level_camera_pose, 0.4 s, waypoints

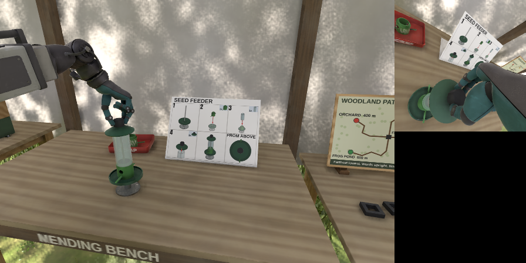R -262 238 711, 2 98 -17, 69 11 72, 26, tips 15 25 122, 24 66 123, 6 65 122, -8 28 65, -17 31 56. Base. Camera 507, 0 36 93, 100 1 0
R435559428502598483569511572026t500500500i500500500m500500500r500500500l500500500 B500500500

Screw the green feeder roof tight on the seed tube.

R435559427488598487599511491011t505526491i498487497m500491497r500500499l500500501
